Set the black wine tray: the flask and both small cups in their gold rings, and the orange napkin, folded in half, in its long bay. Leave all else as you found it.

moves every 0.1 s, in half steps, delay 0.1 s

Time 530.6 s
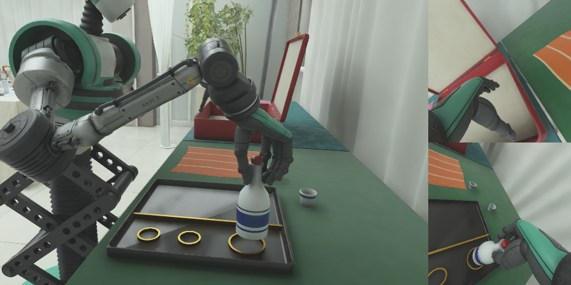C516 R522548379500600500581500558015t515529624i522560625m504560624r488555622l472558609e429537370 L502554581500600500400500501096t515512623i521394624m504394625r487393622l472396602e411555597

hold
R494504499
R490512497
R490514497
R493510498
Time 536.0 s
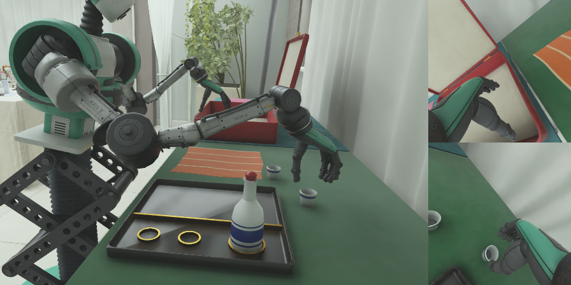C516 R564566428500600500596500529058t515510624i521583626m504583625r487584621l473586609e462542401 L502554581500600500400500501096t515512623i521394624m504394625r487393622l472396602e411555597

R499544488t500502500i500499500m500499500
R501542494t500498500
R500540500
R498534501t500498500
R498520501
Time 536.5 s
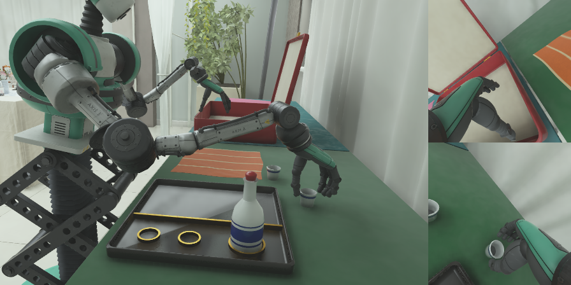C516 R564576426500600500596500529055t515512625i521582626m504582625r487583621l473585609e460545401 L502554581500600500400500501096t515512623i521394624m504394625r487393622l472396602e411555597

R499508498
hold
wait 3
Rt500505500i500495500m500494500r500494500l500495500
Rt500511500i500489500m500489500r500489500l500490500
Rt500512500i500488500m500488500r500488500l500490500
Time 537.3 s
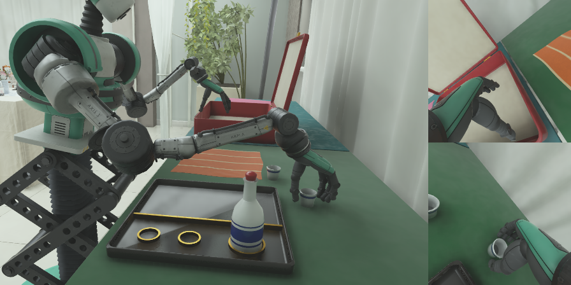C516 R563579426500600500596500529054t515512625i521581626m504581625r487582622l473583610e459546401 L502554581500600500400500501096t515512623i521394624m504394625r487393622l472396602e411555597

Rt500511500m500489500r500489500l500490500
Rt500503500i500493500m500495500r500495500l500496500
Rt500500499i500497499m501500500r500495500l500495500
Rt501511497i500492498m501499499r500496500l500495500
Rt502523494i500489497m500496498
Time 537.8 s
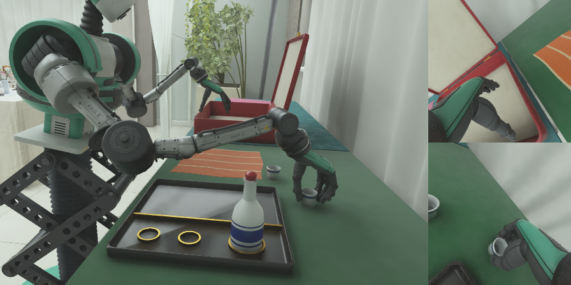C516 R563579426500600500596500529033t515521625i521569626m504569625r487567622l473571610e459546401 L502554581500600500400500501096t515512623i521394624m504394625r487393622l472396602e411555597

Rt503529491i500485496m500493498
Rt503527492m500493498
Rt503527492i499482495m501491498r500498500l500498500
Rt503526492m501491497
hold
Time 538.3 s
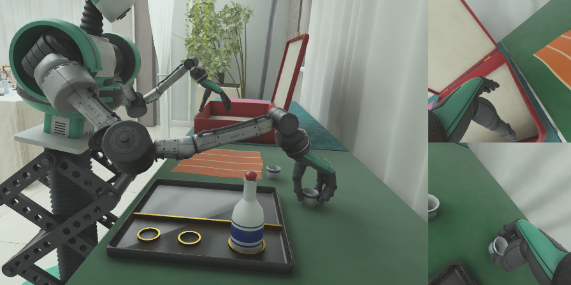C516 R563579426500600500596500529029t515525624i522570626m504569625r487564622l472566610e459546401 L502554581500600500400500501096t515512623i521394624m504394625r487393622l472396602e411555597

Rt503524492
Rt502523493i498483495m500492497
R497490500t502522494i498484496
R494472499
R478454491500496500500t502522494
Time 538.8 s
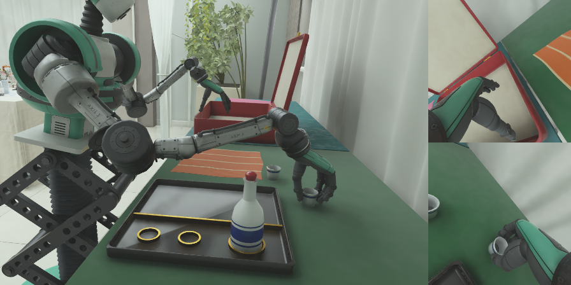C516 R563578426500600500596500529029t515525624i521570626m504569625r488562622l472565610e459546401 L502554581500600500400500501096t515512623i521394624m504394625r487393622l472396602e411555597

R457444482500492500500t502521494i499484496m501493498
R430450472500486500500t502520494i499485496
R411460464500482500500
R399478458501482502500t502520495
R395490456501482502500
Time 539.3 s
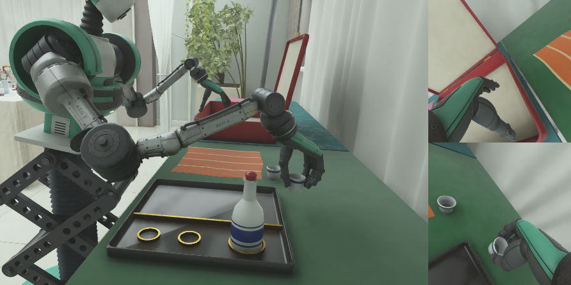C516 R551567421501600500593499537030t515524624i521570626m504568625r488562622l472565610e451546391 L502554581500600500400500501096t515512623i521394624m504394625r487393622l472396602e411555597

R394496457501480502500
R392498458500480503500
R391498456500480503500
R392498455501480502500
R394498457501480502500
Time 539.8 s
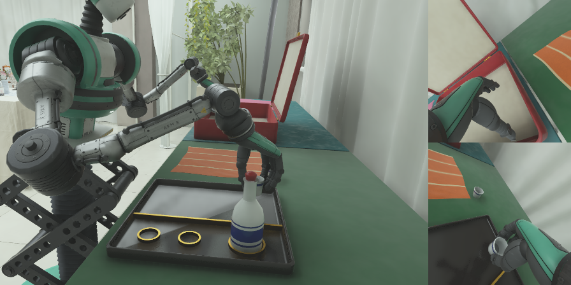C516 R524566410501600500586500551030t515524624i521569626m504568625r488562622l472565610e427545375 L502554581500600500400500501096t515512623i521394624m504394625r487393622l472396602e411555597

R392500458500480503500
R392500458500480503500
R391500456500480503500
R391502456500482503500
R392508455500486503500
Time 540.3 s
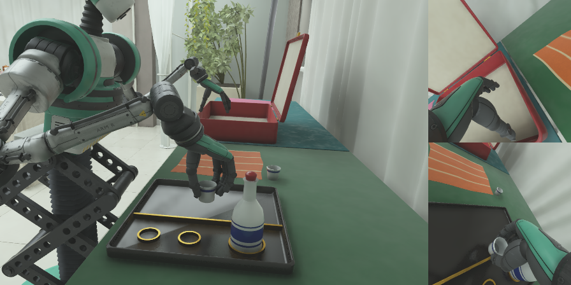C516 R497566399501600500576499565030t515524624i521569626m504568625r488562622l472565610e402544371 L502554581500600500400500501096t515512623i521394624m504394625r487393622l472396602e411555597

R400516459500490503500
R414522464
R439520475
R469510488
hold
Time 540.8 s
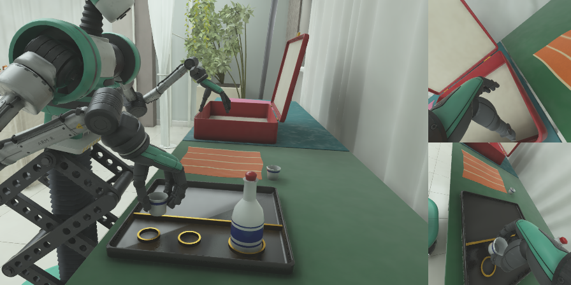C516 R474569390500600500571500570030t515524624i521569626m504568625r488562622l472565610e383551381 L502554581500600500400500501096t515512623i521394624m504394625r487393622l472396602e411555597

R500500500
hold
R500500490
R498502474
R497508465
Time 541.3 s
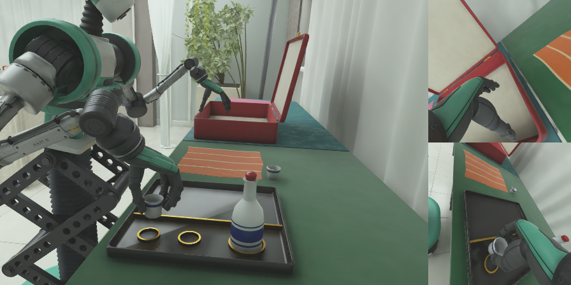C516 R473570389500600500571500570030t515524624i521569626m504568625r488562622l472565610e382551382 L502554581500600500400500501096t515512623i521394624m504394625r487393622l472396602e411555597

R496516468
R497518475
R498516484
R498514491
R499516498
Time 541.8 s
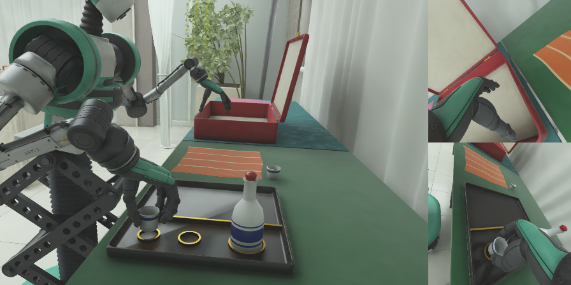C516 R473573382500600500571500570030t515524624i521569626m504568625r488562622l472565610e382551382 L502554581500600500400500501096t515512623i521394624m504394625r487393622l472396602e411555597

R499518498
R500520500t501520494m500494498
R500516500
hold
Rt501522494i500485496
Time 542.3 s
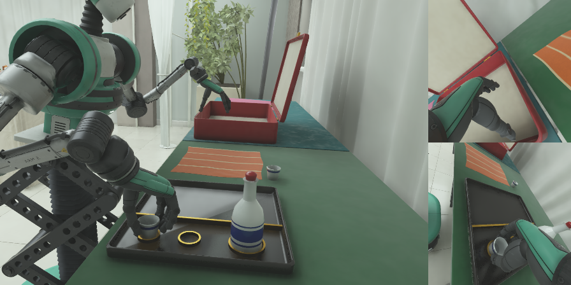C516 R473578382500600500571500570030t515524624i521569626m504568625r488562622l472565610e381552383 L502554581500600500400500501096t515512623i521394624m504394625r487393622l472396602e411555597

Rt501523494i500484496m500493498
Rt502524493
Rt501512497i499492498m500496499
Rt501500500i499500500m501500500
Rt500499500i499501500m500501500r500501500l500501500
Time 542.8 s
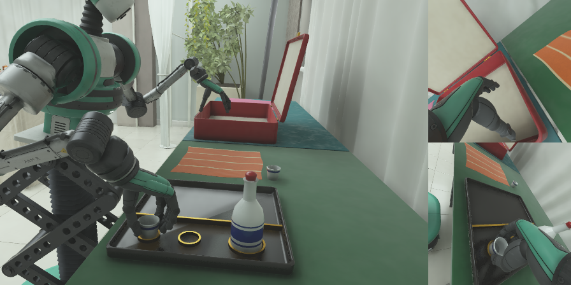C516 R473578382500600500571500570030t514524624i521569626m503568625r488562622l472565610e381552383 L502554581500600500400500501096t515512623i521394624m504394625r487393622l472396602e411555597

Rt500499500i500502500m500502500r500502500l500502500
Rt500499500i500502500m500503500r500503500l500503500
Rt500498500i500503500m500503500r500504500l500504500
Rt500494500i500506500m500506500r500510500l500510500
Rt500496500r500510500l500512500
